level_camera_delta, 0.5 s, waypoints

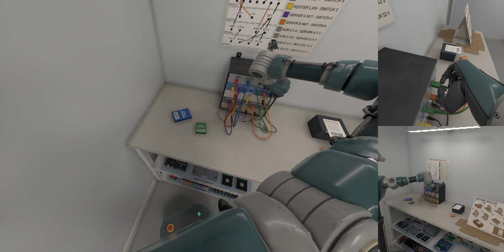R 392 418 504, 18 87 47, 93 0 -36, 2, tips 15 35 106, 18 57 109, 7 45 63, -10 42 56, -22 42 51. Base. Camera 632, 0 82 58, 100 0 0

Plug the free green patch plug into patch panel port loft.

R502501504501493500498t506521485i506477482m500500500r500501500l501499501 B500500500
